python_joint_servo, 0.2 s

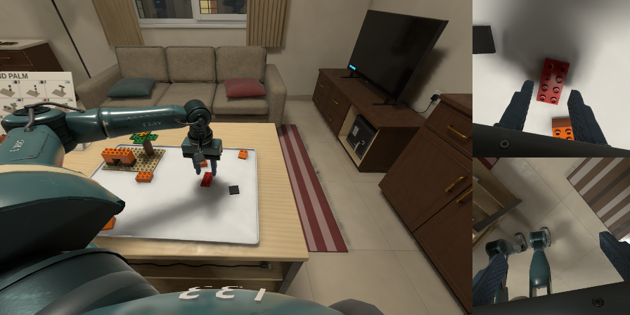R joints -21 134 30 112 -51 77 -143, 391 -279 273, 0 0 -100, 0 -100 0, 110. L joints 70 69 -79 104 -99 83 58, 432 357 47, 1 0 -100, -40 92 -1, 42. Torso joints 358. Base. Head 31 41. Camera 102 43 494, 65 39 -66, 51 -86 0
right.servo_j([-0.364, 2.346, 0.516, 1.950, -0.888, 1.345, -2.498])
right.gripper.move(0.110)
left.servo_j([1.219, 1.204, -1.387, 1.815, -1.733, 1.447, 1.016])
left.gripper.move(0.042)
torso.move(0.358)
base.move(0.000, 0.000, 0.000)
head.move(0.541, 0.717)

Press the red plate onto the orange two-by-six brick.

left.servo_j([1.218, 1.205, -1.387, 1.814, -1.734, 1.444, 1.014])
head.move(0.539, 0.717)
